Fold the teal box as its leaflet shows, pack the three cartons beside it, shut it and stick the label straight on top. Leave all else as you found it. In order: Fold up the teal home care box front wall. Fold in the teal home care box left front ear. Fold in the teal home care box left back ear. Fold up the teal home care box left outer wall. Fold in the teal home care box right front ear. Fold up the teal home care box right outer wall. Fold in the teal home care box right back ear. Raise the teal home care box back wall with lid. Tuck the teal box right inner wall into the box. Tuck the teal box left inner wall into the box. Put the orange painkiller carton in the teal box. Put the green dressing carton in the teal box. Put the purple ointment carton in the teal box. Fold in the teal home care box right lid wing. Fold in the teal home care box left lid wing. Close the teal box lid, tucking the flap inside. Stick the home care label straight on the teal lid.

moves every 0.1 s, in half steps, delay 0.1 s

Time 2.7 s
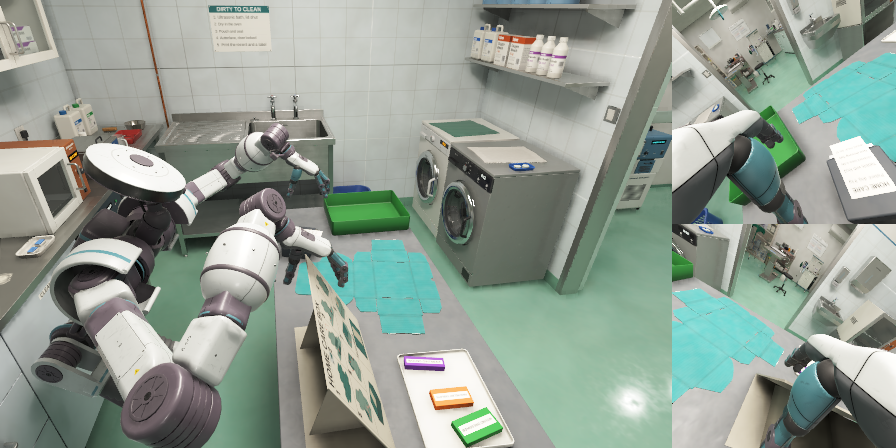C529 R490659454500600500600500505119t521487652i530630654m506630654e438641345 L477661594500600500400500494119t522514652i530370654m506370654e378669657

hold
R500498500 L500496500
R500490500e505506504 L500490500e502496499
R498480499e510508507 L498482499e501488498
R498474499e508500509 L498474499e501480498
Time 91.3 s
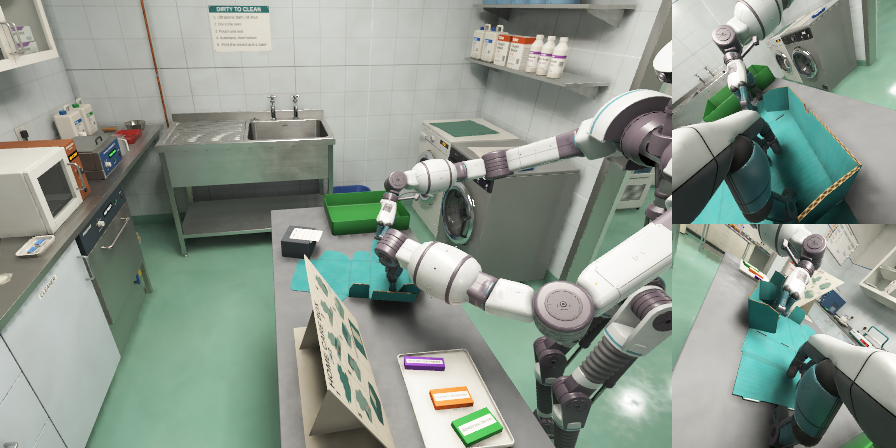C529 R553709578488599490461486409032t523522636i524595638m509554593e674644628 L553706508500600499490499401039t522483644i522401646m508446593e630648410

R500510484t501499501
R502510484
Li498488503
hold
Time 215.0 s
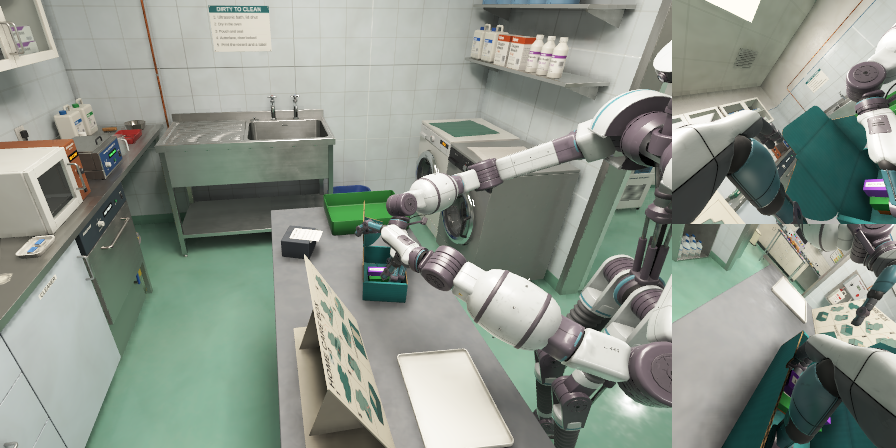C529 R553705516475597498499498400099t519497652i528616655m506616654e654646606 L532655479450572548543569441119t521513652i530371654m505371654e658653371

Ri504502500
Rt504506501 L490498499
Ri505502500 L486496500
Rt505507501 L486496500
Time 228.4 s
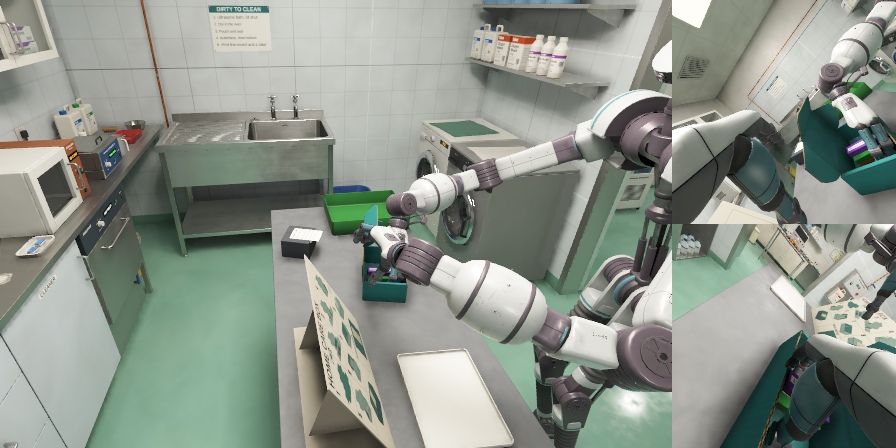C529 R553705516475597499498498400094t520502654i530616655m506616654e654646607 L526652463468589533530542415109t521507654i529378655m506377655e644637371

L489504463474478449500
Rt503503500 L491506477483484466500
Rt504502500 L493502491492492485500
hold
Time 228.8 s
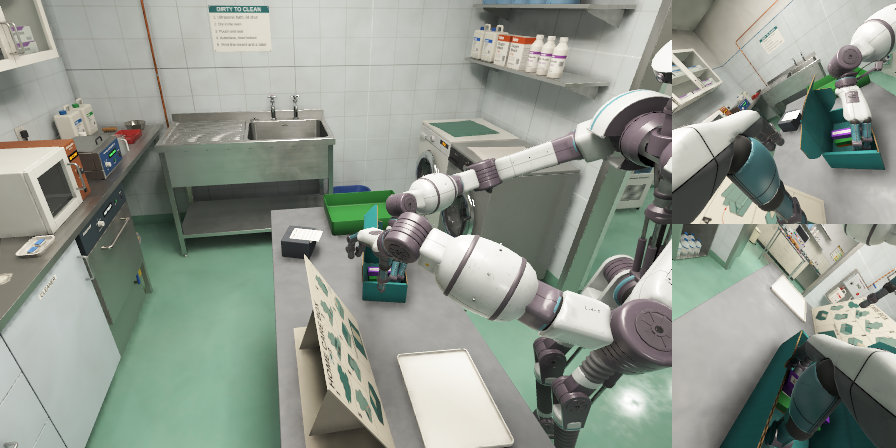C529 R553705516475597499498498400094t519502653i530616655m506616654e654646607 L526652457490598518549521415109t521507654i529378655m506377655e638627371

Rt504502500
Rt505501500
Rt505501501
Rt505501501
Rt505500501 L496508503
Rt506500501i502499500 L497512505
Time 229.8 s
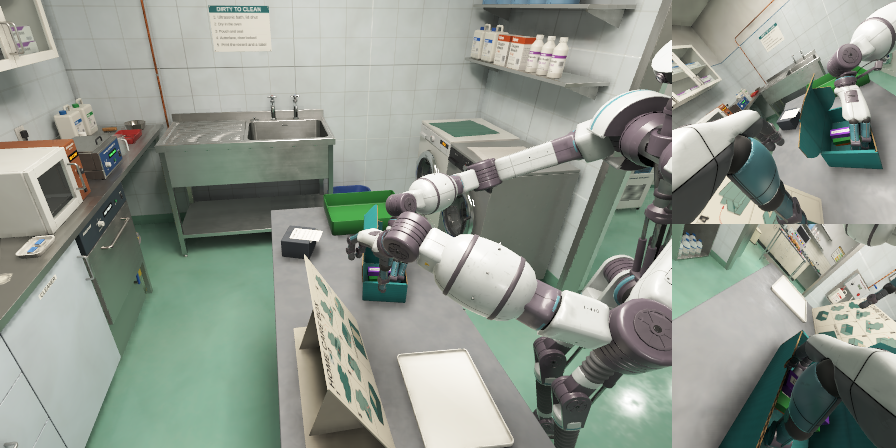C529 R552705516475597499499499400095t520501654i530616654m506616654e653646606 L526653457489598518549521415109t521507654i529378655m506377655e638628372

L496508501t500503499i500496500m500497500
Rt507498500i502500501 L496528499498500498500
L493554495495500497500m500497500
Ri502501501 L493582493495500495500t500504499i500497499m500496500
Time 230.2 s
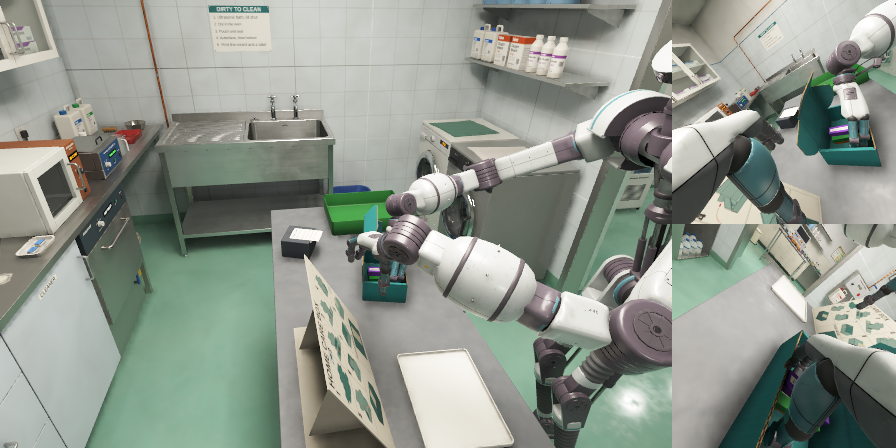C529 R552705516475597499499498400095t520501653i530615655m506616654e653646606 L526658457490598516549519415115t521509653i529374655m506375655e638629372

L493596495493500495500t500502500i500499500m500498500e504522512
Rt507497500 L496586513493502497500t501504499i500497499m500496500e499520518
L500558530496506499500e493516523
Rt507497500i502502500 L516534538498508498500
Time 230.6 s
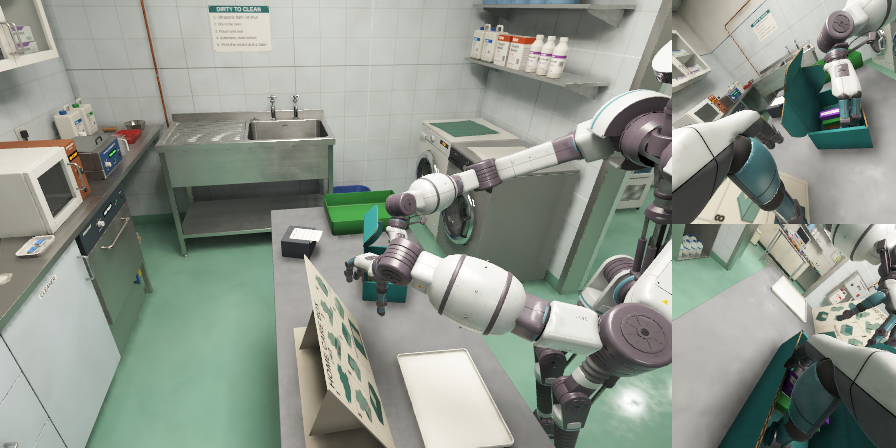C529 R552705516475597499499498400095t521501653i530615655m506616654e653646606 L526674458493599513548515414119t521513652i529372654m506371655e638633375

Rt507496500 L529516532498508498500
L541508518500510500500
Ri502503500 L550508509500514502500i501497499
Rt507496500 L548512513501518504500
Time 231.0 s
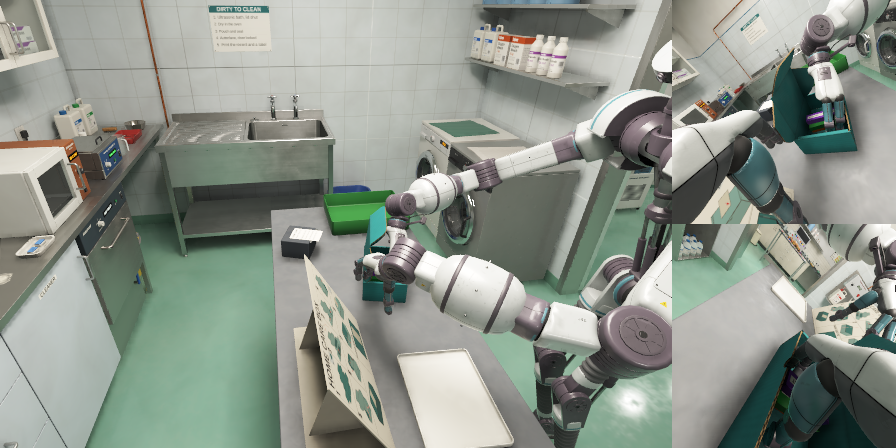C529 R552705516475597499499498400096t522500653i530615655m506616654e653646606 L534677463494599513542514410119t522514652i529373654m506370655e640635375

L538512523499524510500i502496499
L527510534499526524500i502496499
Rt505499500 L518510544501526536500
Ri502503499 L510508543498530541500i503496499
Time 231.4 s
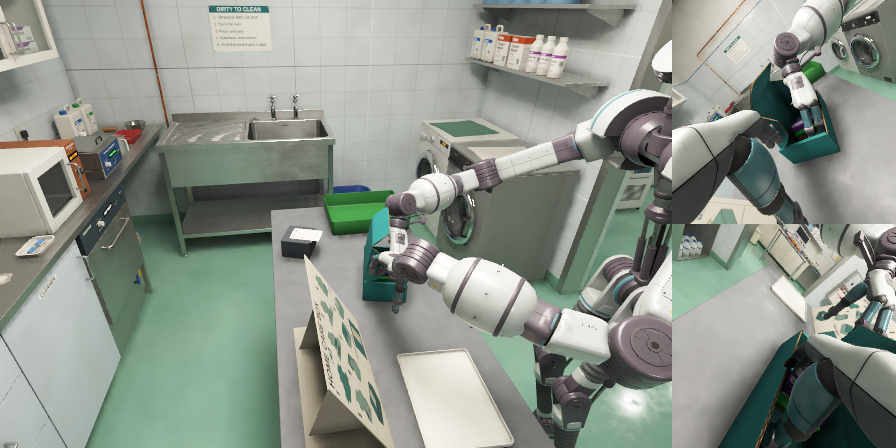C529 R552705516475597499499499400099t524497653i530616655m506616654e653646606 L542678471478597515521519404119t522514652i529371654m506370655e646640372

Rt499504501i500501500m500499500 L502508540494534539500
Rt498508501i500498500m500498500 L488502542493534533500i501499499e484502518
L476500544491530523500i499502501m501497499e470496533
L464498546494518511500
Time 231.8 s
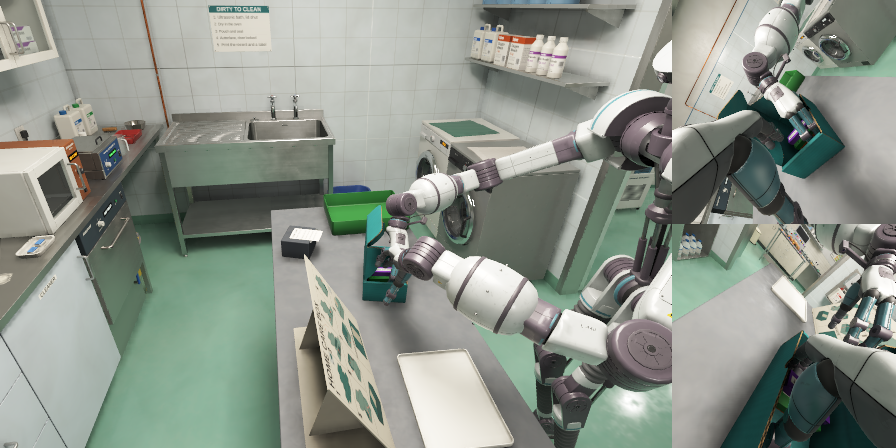C529 R553705516476597499498499400099t522497653i528616654m506615654e654646606 L540678479458589517493516402119t522514652i531369653m506372655e644642375

L458502542496506503500m500496499
Rt499507501 L455508535
Rt499506501m500501500 L457506522
Rt499505500 L473506510m499497499
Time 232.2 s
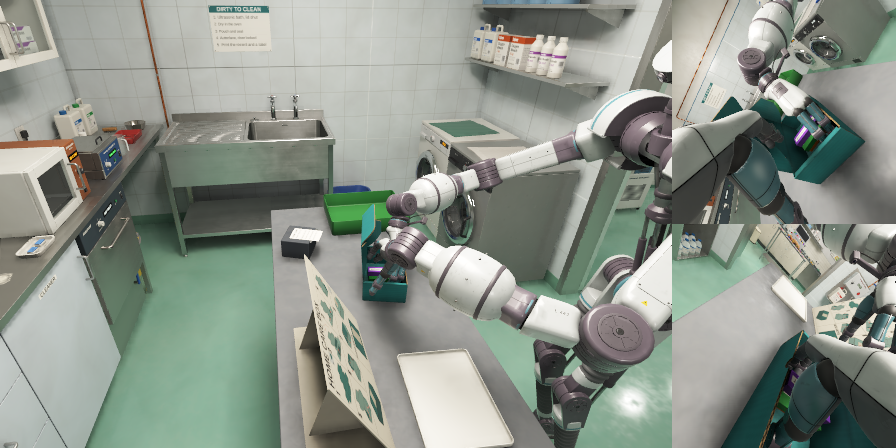C529 R553705516476597499498499400098t522497653i528617654m506615654e654646606 L532678487458589517489514402119t522514652i530370653m507370654e636641385

Ri501498500 L488506502
Lm499498500
hold
Rt500505501i502499501m500501500
hold
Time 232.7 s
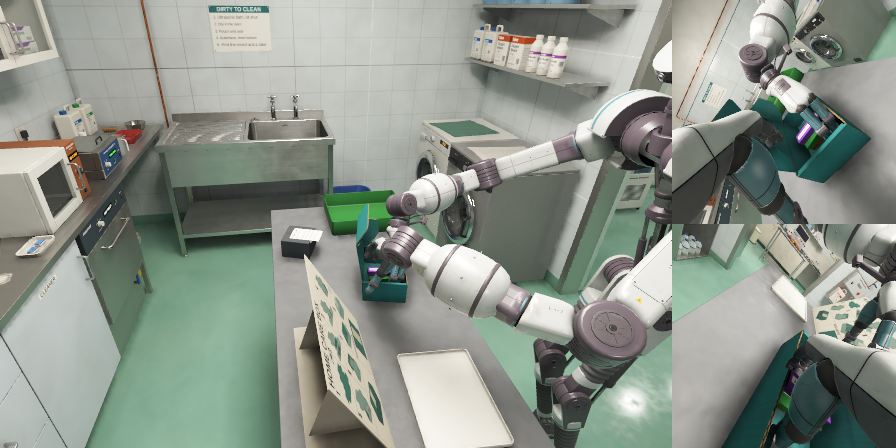C529 R553705516476597499498499400100t522497653i528617654m506616654e654646606 L531678487457589517489514402119t522514652i530370653m507369654e636641386

Rt500504501 Lm498499500
hold
hold
Lm498500500
hold
hold
hold
Lm499500501
hold
Lm499501501
hold
Lm499501500
hold
hold
Lm499501499
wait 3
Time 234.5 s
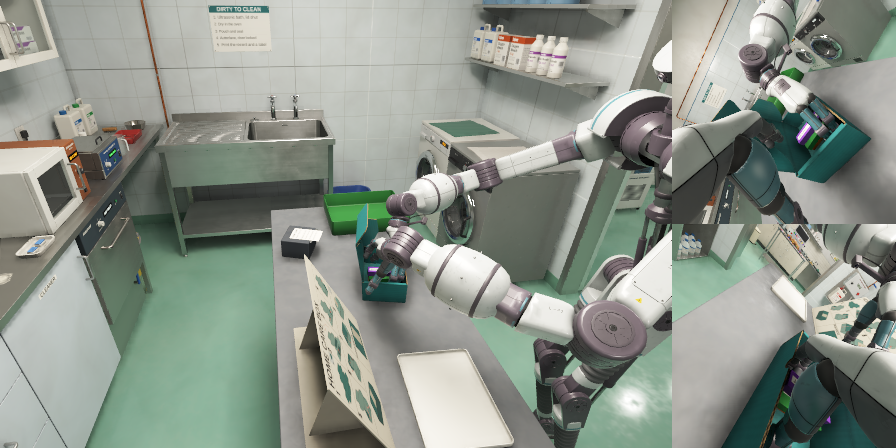C529 R553705516476597499498499400100t522496653i528616654m506616654e654646606 L531678487457589517489514402119t522514652i530370653m505369654e636641386

hold
L515506492t500499501i500501501m500503501
L536506481i500502501m500504501
L550504469
L555502462t500498501
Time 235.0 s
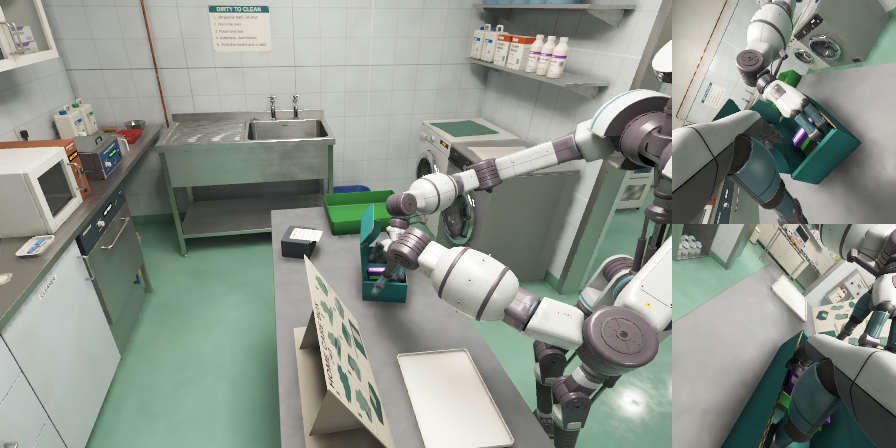C529 R553705516476597499498499400100t522496653i528617654m506616654e654646606 L538678483457589517490514401119t522513652i530372654m506373655e641642379

L550502454m500500499
L542502452t499498501i500501500m500500499e538488444
L527496450498494488500
R498528502t499507501i501497500m500497500 L515490451495484477500m500501500
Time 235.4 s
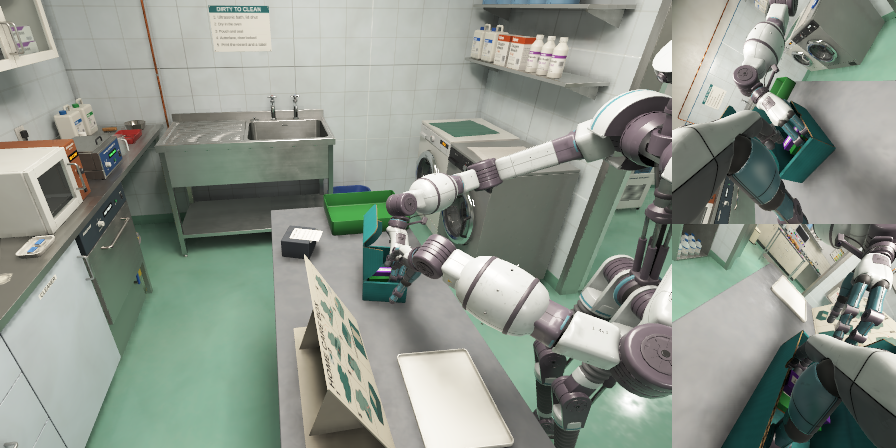C529 R553705516476597499498499400100t522496653i528616654m506616654e654646606 L549677473459590515492513401117t521511653i530374654m506373654e650640367

R498516502t500512501i501494501m500495500 L498478456488470461500t500499500
R496498503t500519501i501489501m500493500 L476472463481460450500i500501500
R496480501t501528500i501483501m500492499 L439470485475462453500t500499500
R496460501t501526499i501482500m500490499 L410474507472468462500t500499500i500501500m500501500
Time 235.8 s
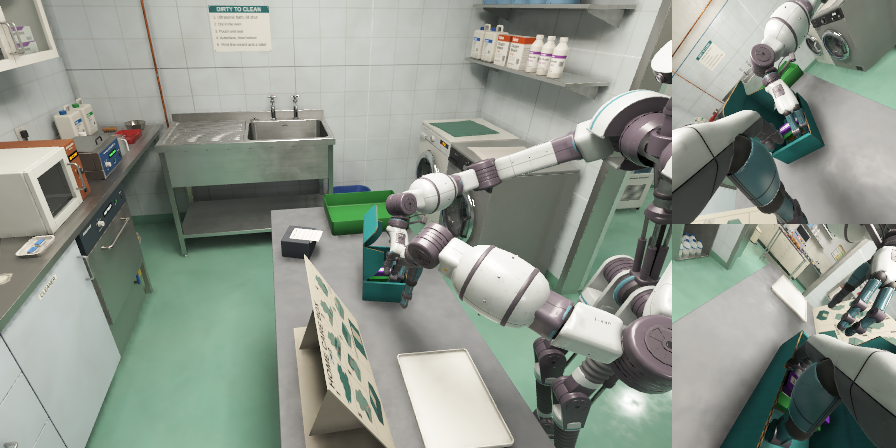C529 R552703516476597500499500400074t522514654i529606655m506609654e653645607 L545671464487599497520500402115t521510653i530375654m506374654e640631371

R500444500t501520498i500485499m500490500 L395476529469474470500i500501500
R506436501t499488500i501504500m500499501 L393482546469476478500t500499500i500502500m500502500
R514430500496510499500i500509500 L414492573470478486500t500499500
R522432499489520495500t499490501i500502500m500496501e517484534 L437500596473482494500t500498500m500502500e431452637
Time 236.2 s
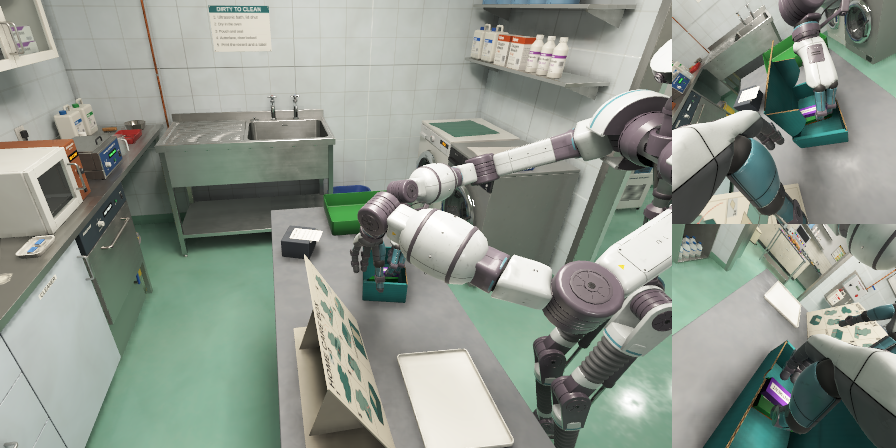C529 R553688516476597500496499400065t521518654i530601655m506604654e652640610 L524667473509597476536475410112t521508653i530377654m506376654e618619400

R532454499483530494500t500498500i500499500m500497500e532500540 L456504613476484501500i500501500e448460631
R536476499479538495500t500503500i500500499m500499500e548516542 L465504620477484505500e461464633
R546496499477546495500i500499500m500499500 L469508624477486505500t500499500i500501500m500502500
R554506498475554497500t500504500i500497500m500498500 L467506624479488507500t500499500m500501500
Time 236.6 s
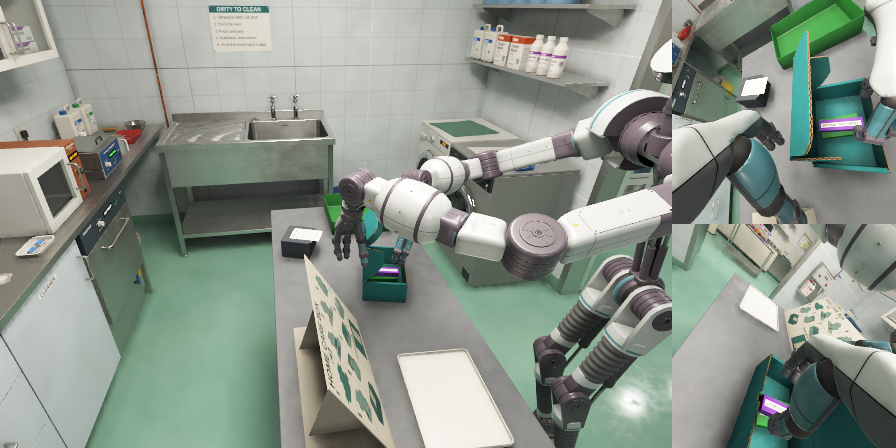C529 R561681515478597493468486406064t521516654i530601654m506601655e662642620 L516666496513591461546460421109t522506653i530378654m506377654e608610430

R558516498476556499500t501511499i500492500m500495499 L470506615481488507500i500501500m500502500
R562524495478556503500t500502500i500498500m500498500 L478508600482490505500e502456657
R561528491482558505500t500503500i500497500m500496500 L496508567488494504500e506470596
R561530491484560504500t500501500i500498500m500499500e594590476 L513508536495498505500e504498526
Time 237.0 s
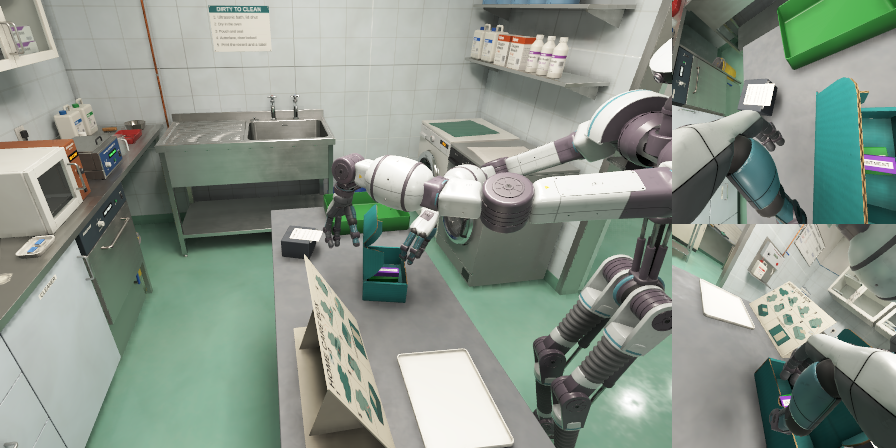C529 R572684515474596487436473428054t522522653i530596655m506597654e676651624 L511667516515586452553452430106t522505653i530379655m506379654e607603457

R559530487484560504500t500499500i500499500e592588463 L514510510
R556532484485560506500t500502500i500497500m500497500e595596442 L506508499500500502500
R532540481486556512500t500504500i500495500m500495500e590608410
R501548478489550520500m500495500
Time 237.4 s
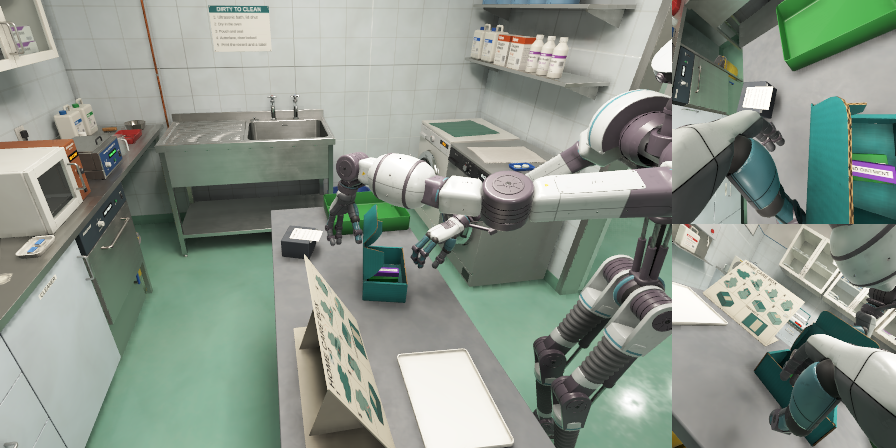C529 R584689512465593488414463466051t522523653i530593655m506595654e696670616 L513667518513586451555452431106t522505653i530379655m506379654e608603459

R476552473493544523500t500505500i500494500m500495500
R461550467497536525500t500504500i500494500m500495500
R460544473501524520500t500504500i500495500m500495500
R463534485502514512500t500504500m500495500
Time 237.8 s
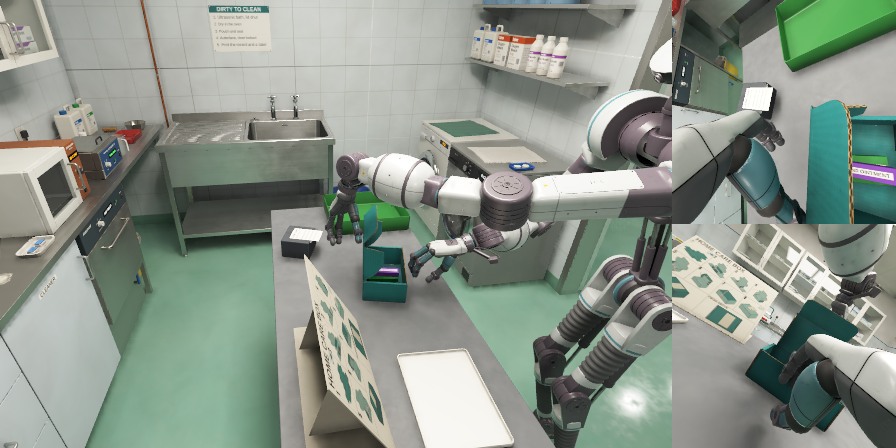C529 R576699506446584497416446496037t522529653i529585655m506587654e711692586 L513668518513586451554452431106t522505653i530379655m506379654e608603459

R473520496t500503499i500497499m500499500
Rt500509498i500494498m500498499
Rt500512497i500492498m500498499
Rt500509498
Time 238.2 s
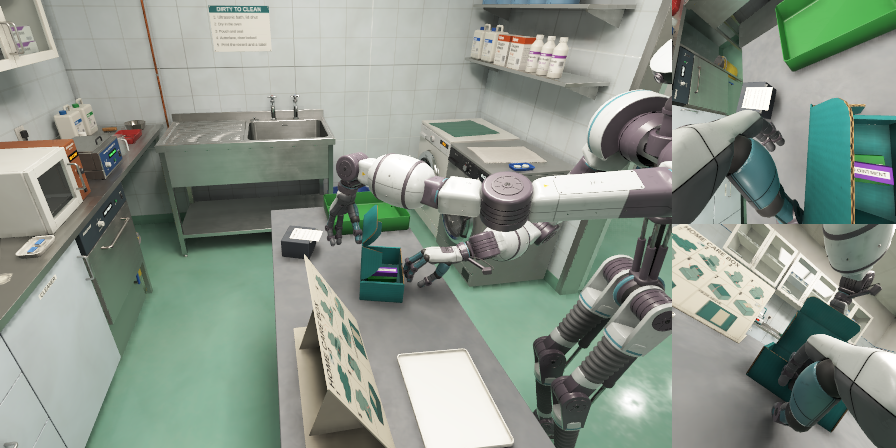C529 R573701506444583498417444498024t522537652i529579653m506584653e711693582 L513668519513586451554452431106t521505653i530379655m506379654e608603459

Rt499494501i500505501m500501501
Rt499491502i500507502m500501501
L502500500
R502500500 L504500499
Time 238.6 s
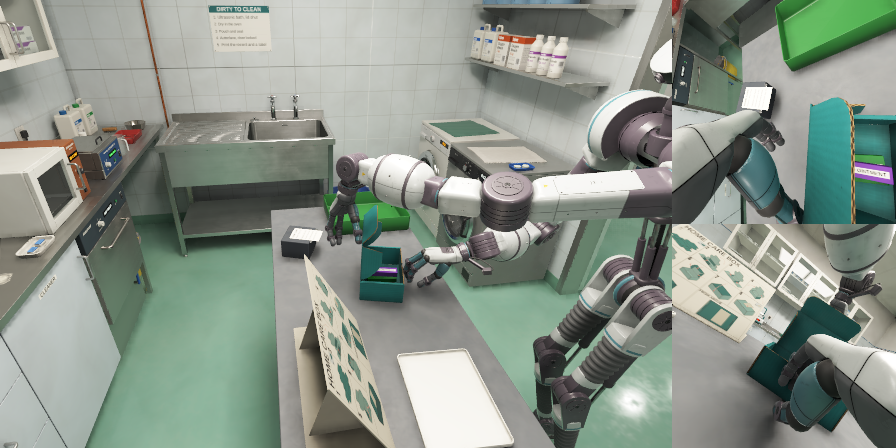C529 R573701506444583498417444498031t521533653i529583654m506584654e711693582 L513668518513586451554452431106t521505653i530379655m506379654e608603459

R504498499 L504498497
hold
L502500498
hold
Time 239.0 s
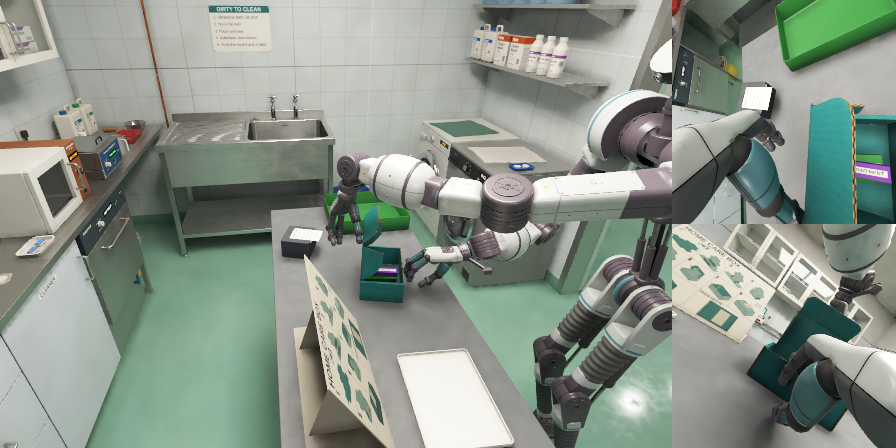C529 R573701506444583498417444498032t521532653i529584655m506584654e711693582 L514667518513586451554452431106t521505653i530379655m506379654e608604458

R500502500
hold
R496502499 L508506501
R486500498e486496500 L524514499498502498500
R479500497e482496499 L536524497498504498500
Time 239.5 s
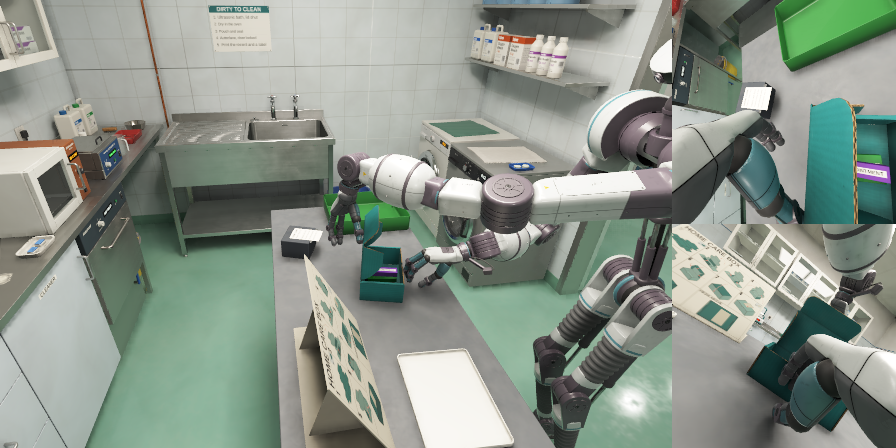C529 R573701505445583498417444498032t521532653i529584655m506584654e710693582 L515668518513586450554452431106t521505653i530379655m506379654e608605455

R477500497e481496497 L536526497500502500500
R483500496e487498496 L534536495
Rm500503501e494498499 L530540498
L524542499500500500500t504499501
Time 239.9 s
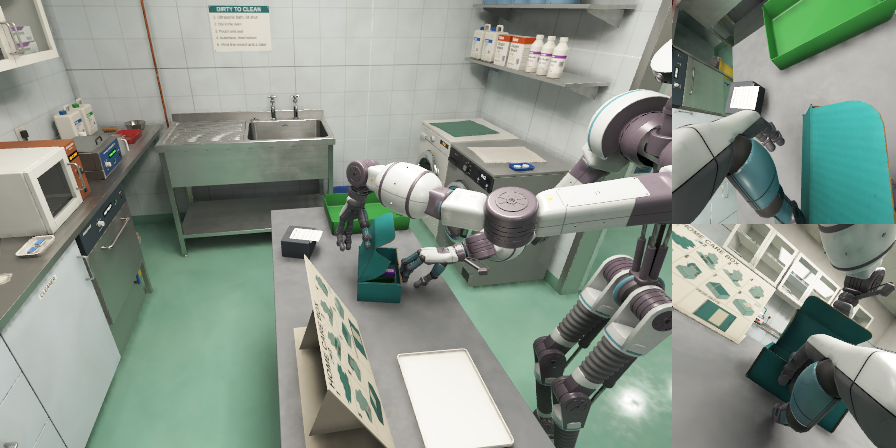C529 R569701505444583499417444498030t521532653i529584655m506581654e707693581 L523674517512585449553451430107t519506653i530379655m506379654e609611447

Rm500504501 L520540497500504500500
R498502500 L514530496
Rm499504501 L506516497t504497501
R498500500m499504501
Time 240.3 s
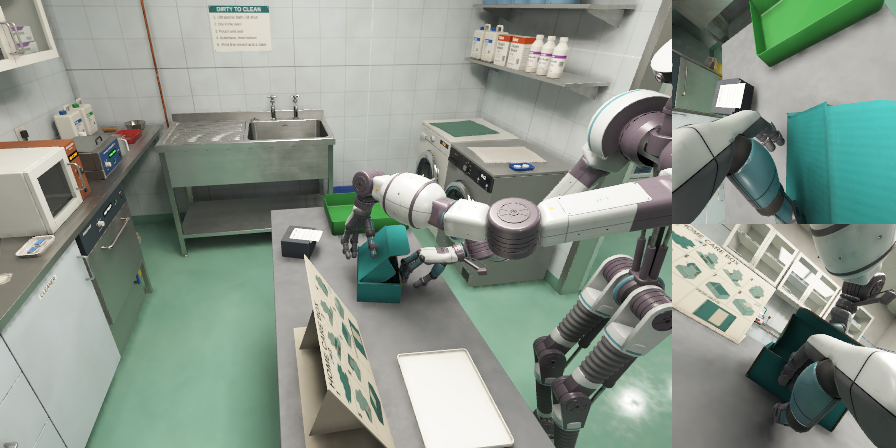C529 R569701505444583498417444498031t521532653i529584655m506583654e707693581 L527681517512585449551451430108t521507653i530379655m506379654e609615445

Rm499504502
hold
Lt503496500
hold
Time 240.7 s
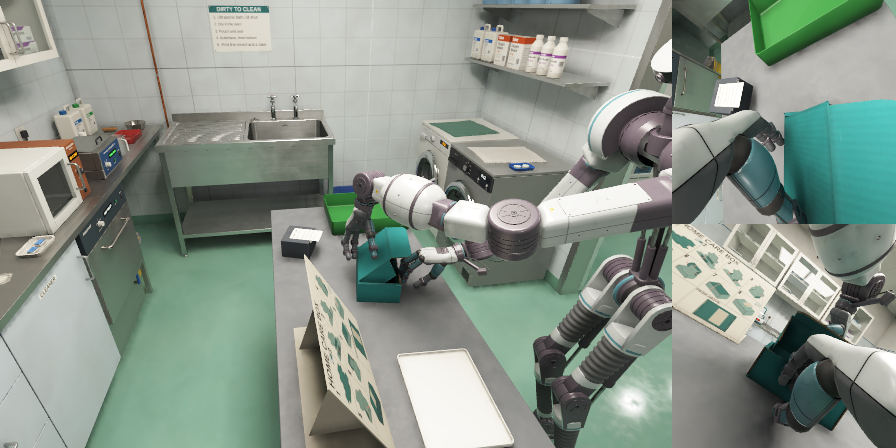C529 R569701505444583498417444498032t521532653i529584655m505584655e707693581 L527681517512585449551451430107t521506653i530379655m506379654e609615445

Rm501503500 L500508498
L499516492t503497501
Rm501502500 L501522490500506502500
L503520490500514502500
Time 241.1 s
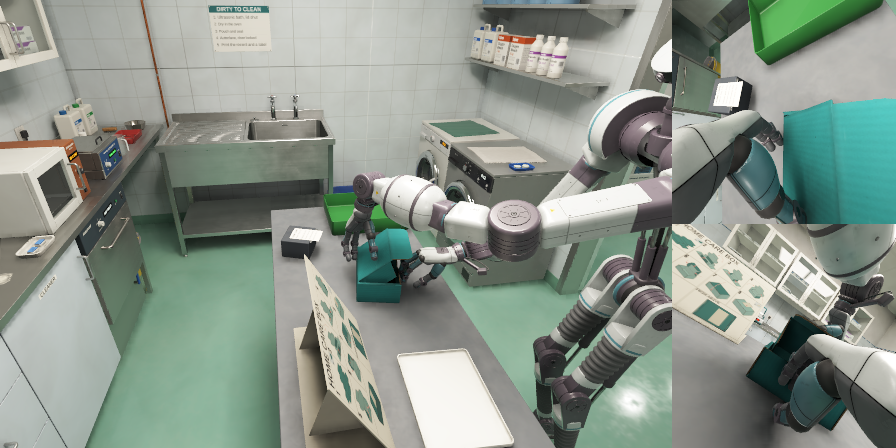C529 R569701505444583498417444498032t521532653i529584655m506585655e707693581 L526683516511585449551451429106t522505653i530379654m506379654e610616444

R508498501t501497500i500503500m500506500 L505516491502514502500
R527492502 Lt501498501
R548486507t500497500i500503500m500506500 L501506496500502500500i501502501
R568476512500500498500t500496500i500504500e542500528
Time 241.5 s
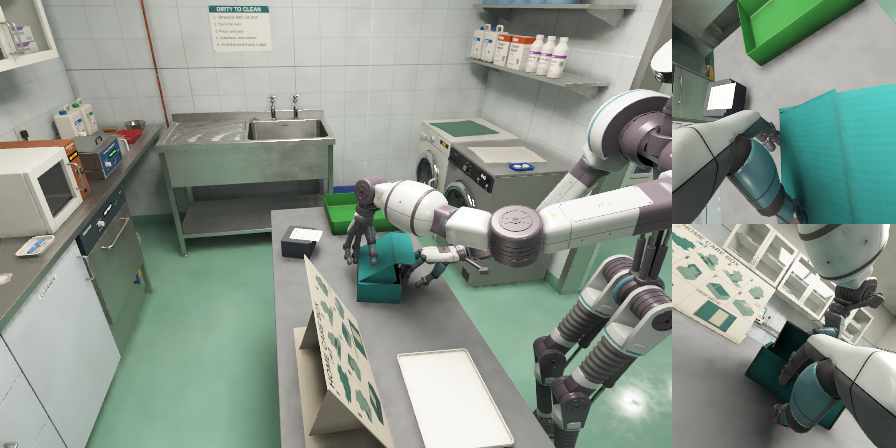C529 R571700505444583498417444498037t521530653i530586655m506589655e709693582 L527686514507585448546451426106t523505653i530378654m506379654e610618441

R567456519500502486500e515492534 Lt500498500
R550432527501502464500t500494500i500505500m500502500e456480531
R531414530501500447500t500497500i500503500m500501500e405472516 L498502498t500498500
R516414530502500441500t500495500i500505500m500504500e380466495 Li500501500
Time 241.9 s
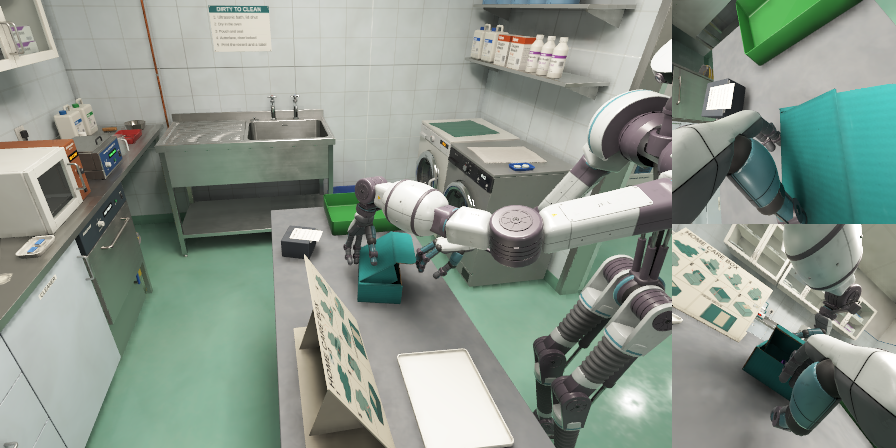C529 R586688511459591499409459499046t521525653i530591655m506592655e705689589 L527685514507585448546451426105t522504654i530379655m506379654e610618441

R509426523502500445500t500498500i500502500m500501500 Lt500499500i500500499
R507440517502500459500t500495500i500505500m500505500
R506464511502500473500t500494501i500505500m500505500
Li500499500
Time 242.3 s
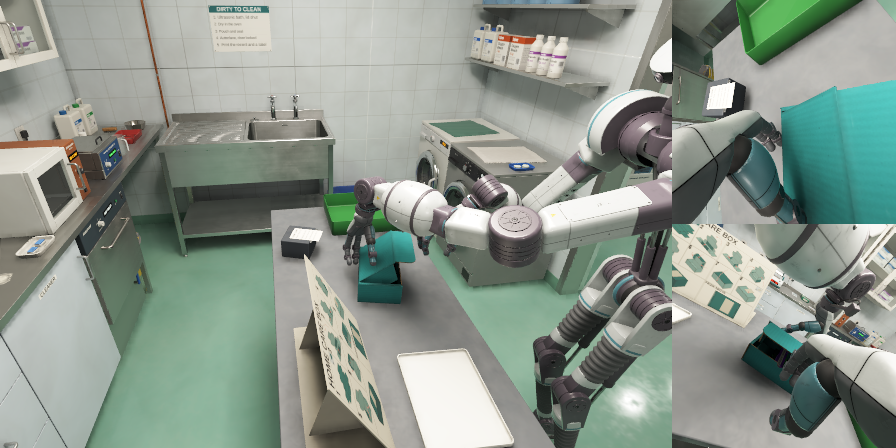C529 R590675516492600500400492499054t521521653i530595655m506596655e687684586 L527686514507585448546451426106t521505653i530380654m506379654e610618442

R500494500t500497500
hold
hold
R498500500
